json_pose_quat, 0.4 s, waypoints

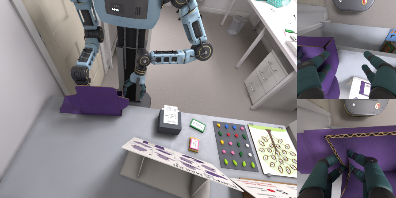R 378 -184 800, 14 1 -99, -5 100 0, 0, tips 18 -6 129, 19 7 130, -19 8 128, -19 -5 129. L 307 71 864, 32 -17 -93, -3 98 -19, 79, tips 19 48 131, 19 -48 131, -19 -48 131, -19 48 131. Base. Camera 860 129 1582, -59 4 -81, -8 99 10
{"right": {"position": [0.378, -0.184, 0.800], "rotation": [0.070, -0.026, 0.997, 0.002], "gripper": 0.000, "thumb": [0.018, -0.006, 0.129], "index": [0.019, 0.007, 0.130], "middle": [-0.019, 0.008, 0.128], "ring": [-0.019, -0.005, 0.129]}, "left": {"position": [0.307, 0.071, 0.864], "rotation": [0.160, -0.029, 0.982, -0.092], "gripper": 0.079, "thumb": [0.019, 0.048, 0.131], "index": [0.019, -0.048, 0.131], "middle": [-0.019, -0.048, 0.131], "ring": [-0.019, 0.048, 0.131]}, "base": [0.000, 0.000, 0.000]}

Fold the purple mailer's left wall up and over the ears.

{"right": {"position": [0.376, -0.184, 0.792], "rotation": [0.073, -0.026, 0.997, 0.003], "thumb": [0.019, 0.014, 0.118], "index": [0.019, -0.024, 0.109], "middle": [-0.019, -0.019, 0.111], "ring": [-0.019, 0.024, 0.110]}, "left": {"position": [0.339, 0.071, 0.896], "rotation": [0.022, -0.039, 0.998, -0.033], "gripper": 0.080, "middle": [-0.019, -0.050, 0.131], "ring": [-0.019, 0.049, 0.131]}}
